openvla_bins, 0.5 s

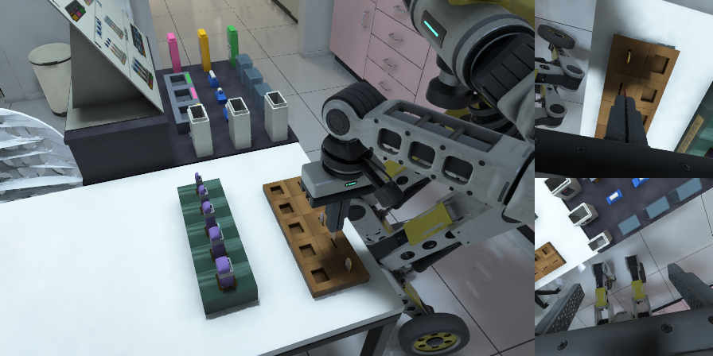R 37 -406 768, 1 75 67, -2 -67 75, 110. L 109 72 618, 1 75 67, -95 22 -23, 1. Base. Camera 541, -1 -75 -67

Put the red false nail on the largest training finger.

128 128 128 128 128 128 255 57 128 81 128 128 128 0 128 128 128
